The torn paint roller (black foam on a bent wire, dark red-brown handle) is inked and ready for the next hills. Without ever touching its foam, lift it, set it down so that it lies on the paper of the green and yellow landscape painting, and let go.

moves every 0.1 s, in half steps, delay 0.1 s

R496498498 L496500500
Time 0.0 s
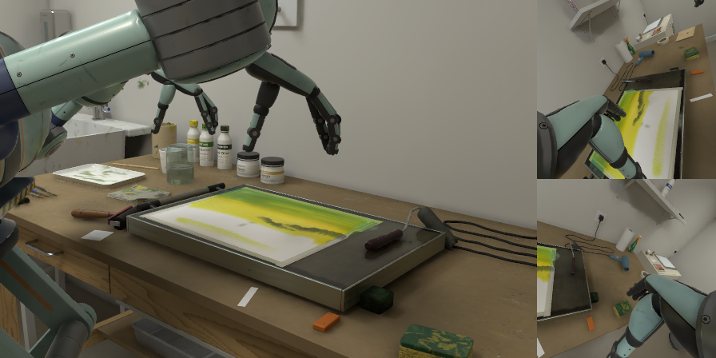C515 R506545463500600500600500509096t515488623i521606624m504606625r487607622e480501378 L454557560499600501400499491096t515512623i521394624m504394625r487393622e370563574

Le516490508
Le526500506
Le531506505
Le534508504
R497500501 Le537510503
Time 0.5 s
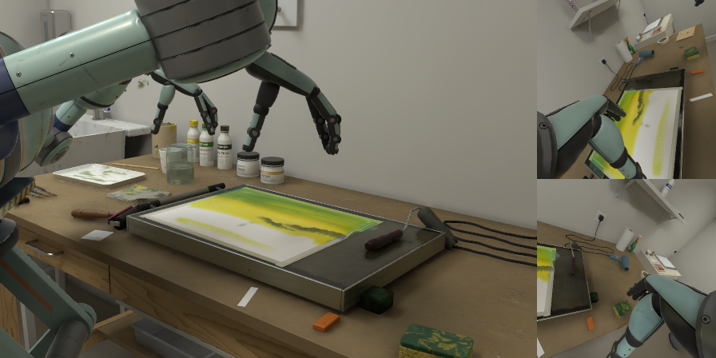C515 R506545463500600500600500509096t515488623i521606624m504606625r487607622e480501378 L454557560499600500400499491096t515512623i521394624m504394625r487393622e373566573

Le537510503
Le535508502
Le536510500
L498502499t500498501i500502501m500502500r500502500e532510498
L505522498502504501500t500495501i500505501m500506500r500506500e505504498
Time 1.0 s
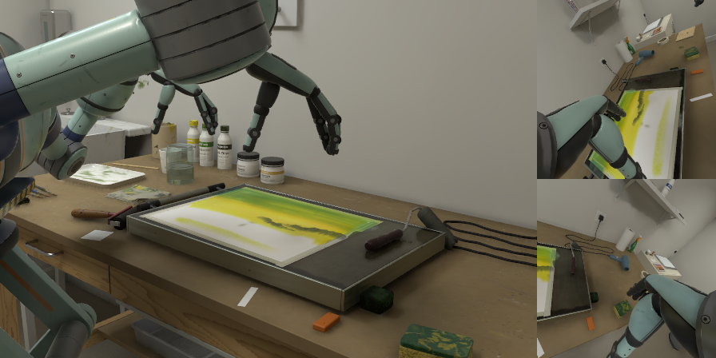C515 R506545463500600500600500509096t515488623i521606624m504606625r487607622e480501378 L454557560499600500400499491096t515512623i521394624m504394625r487393622e381573571

L516544495504510502500t500492501i500508501m500509500r500509500e478494500
L537564489504514502500t500490501i500510500m500510500r500510500e474488503
L556574486504516502500t500489500i500510500m500511500r500510500e492486507
L571572484506518501500t500489500i500510500m500511500r500511500
L581562481506518501500t500489500i500510500m500511500r500511500
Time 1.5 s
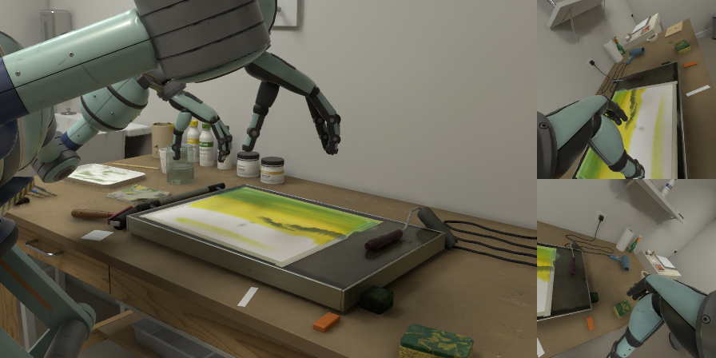C515 R506545463500600500600500509096t515488623i521606624m504606625r487607622e480501378 L465572558497600504400497503076t515498625i521408625m504408625r488407622e378575569

L589548480504516500500t500495500i500504500m500502500r500507500e561456531
L589538480504516500500t500499500m500501500r500501500e577452530
L581528481504514500500t500498500i500502500m500502500r500501500e580452524
L575520484504512500500t500494500i500505500m500503500r500502500e583466513
L578516488504514500500t499500500i500501500m500501500r500501500e598502491
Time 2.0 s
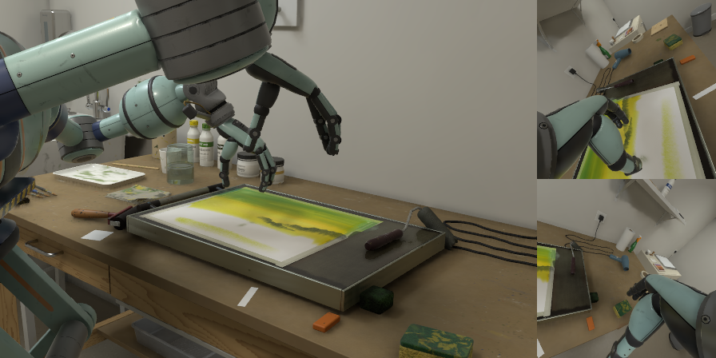C515 R506545463500600500600500509096t515488623i521606624m504606625r487607622e480501378 L489584552495599509402494517061t515491625i521415625m504415625r488415622e391566575

L587516483504516500500t500499500i500501500m500502500r500502500e616534469
L596514479504516500500r500501500
L602510475504516500500i500501500
R496498498 L604508476504516500500
L604508476504518500500
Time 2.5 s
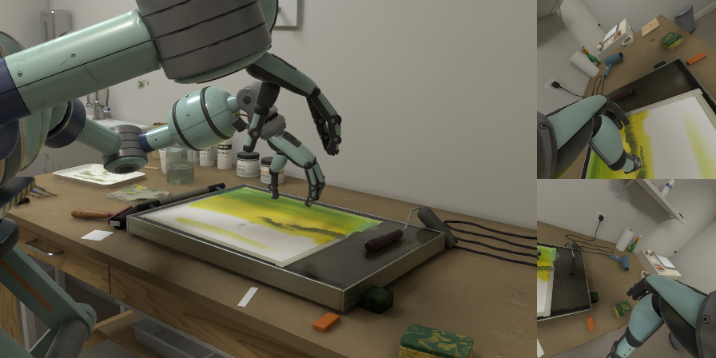C515 R506546463500600500600500509096t515488623i521606624m504606625r487607622e480501378 L515589546495599514406491532057t515489625i521417625m504417625r488417622e417569569

L604506476505518498500
L604506476507516499500
L600508479506516501500
L596512479506516501500
L589514482504516500500
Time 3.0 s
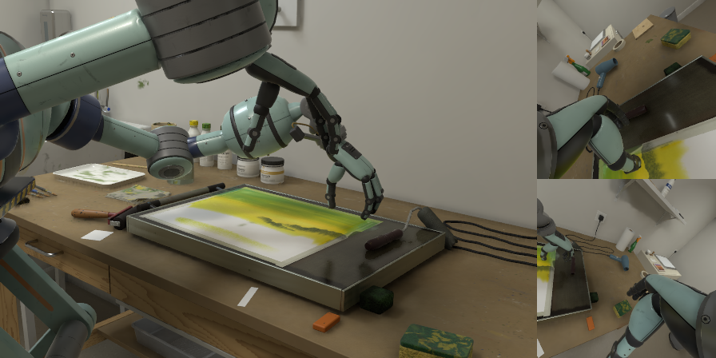C515 R506545463500600500600500509096t515488623i521606624m504606625r487607622e480501378 L544592540495598519412487546057t515489625i521417625m504417625r488417622e444567553

L574518486504516500500
L555520488504516500500
L536522491504514500500
L519518494504510500500
L504510496
